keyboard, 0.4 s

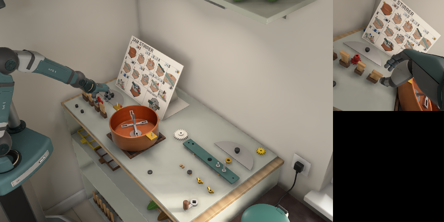R -364 1142 1472, -9 99 13, 81 0 58, 31, tips 15 23 125, 24 70 125, 6 70 126. Base. Camera 1270, -2 64 77, 100 4 0

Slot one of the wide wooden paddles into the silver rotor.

> a6 f19 w14 q2 x5 thumb 0 6 -1 index 0 -2 0 middle 0 -4 -1
